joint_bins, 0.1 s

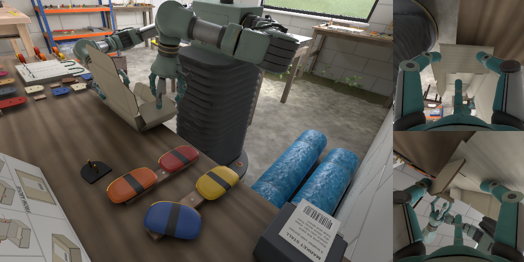R joints 61 40 -60 79 -82 83 -7, 539 -98 855, -9 86 -50, -99 -12 -3, 103, tips 0 -64 147, 46 27 146, -53 31 147. L joints 94 39 -83 104 -120 110 65, 494 157 917, 4 -13 -99, 82 57 -4, 76, tips 0 46 147, 39 -23 147, -40 -23 147. Torso joints 262. Base. Camera 866 664 1242, -59 -55 -59, -71 70 6

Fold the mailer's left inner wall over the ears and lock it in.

132 126 124 126 125 133 128 232 128 128 128 128 128 128 128 128 128 118 137 139 136 132 116 136 132 128 129 127 129 128 128 127 127 128 128 128 128 128
